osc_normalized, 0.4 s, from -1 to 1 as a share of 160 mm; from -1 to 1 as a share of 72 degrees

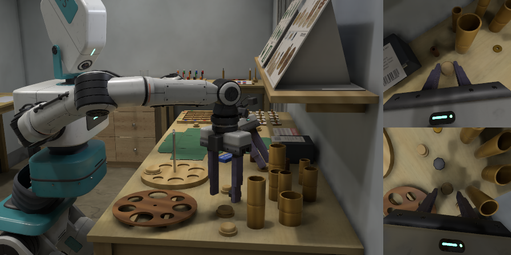R 559 -280 58, 0 0 -100, 76 -65 0, 62. L 686 74 27, 50 -29 -82, -50 -87 0, 42. Base. Camera 579 -1248 458, -10 97 -23, 99 10 -2

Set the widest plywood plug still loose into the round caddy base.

[0.000, 0.000, 0.000, 0.000, 0.000, 0.000, 0.04, -0.034, -0.015, 0.088, 0.001, 0.001, -0.007, 0.53, 0.000, 0.000, 0.000]
